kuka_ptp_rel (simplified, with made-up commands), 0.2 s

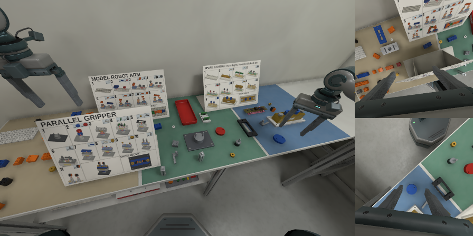R joints 69 77 -63 100 -93 97 -120, 516 -551 138, -2 1 -100, 62 79 0, 76. L joints 112 70 -90 109 -75 107 -134, 500 438 310, 0 0 -100, 6 -100 0, 128. Torso joints 722. Base. Head 0 46. Camera 135 -1 606, 69 0 -72, 0 -100 0

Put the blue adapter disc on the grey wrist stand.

R: PTP_REL {A1 -0.59, A2 -1.61, A3 -0.29, A4 -3.89, A5 -1.53, A6 -0.86, A7 2.96}
